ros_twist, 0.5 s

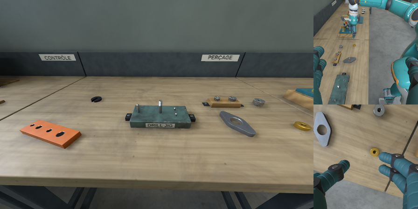R 411 -384 1001, 16 6 -98, 36 -93 0, 47, tips 0 -35 146, 12 29 147, -12 29 147. L 299 73 1250, 1 -92 -39, -100 1 -5, 126, tips 0 75 145, 12 -74 147, -12 -74 147. Base. Head 0 32. Camera 198 0 1064, 85 0 -53, 0 -100 0

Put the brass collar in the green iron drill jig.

right_twist: {linear: {x: 0.009, y: -0.031, z: -0.168}, angular: {x: -0.10, y: 0.31, z: 0.04}}
right_gripper: {position: 0.020}
right_thumb: {thumb_x: 0.000, thumb_y: 0.019, thumb_z: -0.005}
right_index: {index_x: 0.000, index_y: -0.013, index_z: -0.003}
right_middle: {middle_x: 0.000, middle_y: -0.013, middle_z: -0.003}
left_twist: {linear: {x: 0.000, y: 0.000, z: 0.000}, angular: {x: 0.00, y: 0.00, z: 0.00}}
left_gripper: {position: 0.126}
left_thumb: {thumb_x: 0.000, thumb_y: 0.000, thumb_z: 0.000}
left_index: {index_x: 0.000, index_y: 0.000, index_z: 0.000}
left_middle: {middle_x: 0.000, middle_y: 0.000, middle_z: 0.000}
cmd_vel: {linear: {x: 0.000, y: 0.000}, angular: {z: 0.000}}
head: {pan: 0.00, tilt: 0.00}
